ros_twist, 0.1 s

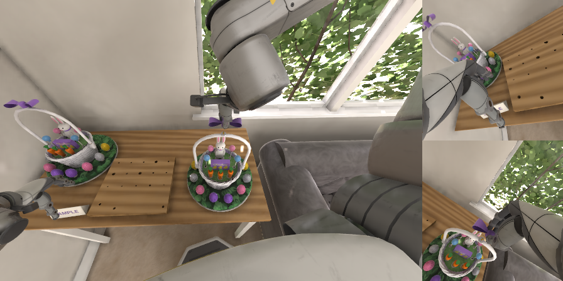R 430 -159 432, 9 -3 -100, 95 -28 10, 9, tips 16 38 133, 25 62 135, 7 62 135, -11 47 60. L 465 442 184, 0 0 -100, -100 0 0, 104, tips 9 10 133, 25 -112 135, 6 -113 135, -11 -113 131. Base. Head -17 49. Camera 128 -21 721, 63 -19 -75, -29 -96 0

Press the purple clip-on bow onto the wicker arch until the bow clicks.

right_twist: {linear: {x: 0.000, y: 0.000, z: 0.000}, angular: {x: 0.00, y: 0.00, z: 0.00}}
right_gripper: {position: 0.000}
right_thumb: {thumb_x: 0.000, thumb_y: 0.000, thumb_z: 0.000}
right_index: {index_x: 0.000, index_y: 0.000, index_z: 0.000}
right_middle: {middle_x: 0.000, middle_y: 0.000, middle_z: 0.000}
right_ring: {ring_x: 0.000, ring_y: 0.000, ring_z: 0.000}
left_twist: {linear: {x: 0.000, y: 0.000, z: 0.000}, angular: {x: 0.00, y: 0.00, z: 0.00}}
left_gripper: {position: 0.104}
left_thumb: {thumb_x: 0.000, thumb_y: 0.000, thumb_z: 0.000}
left_index: {index_x: 0.000, index_y: 0.000, index_z: 0.000}
left_middle: {middle_x: 0.000, middle_y: 0.000, middle_z: 0.000}
left_ring: {ring_x: 0.000, ring_y: 0.000, ring_z: 0.000}
cmd_vel: {linear: {x: 0.000, y: 0.000}, angular: {z: 0.00}}
head: {pan: 0.00, tilt: 0.00}
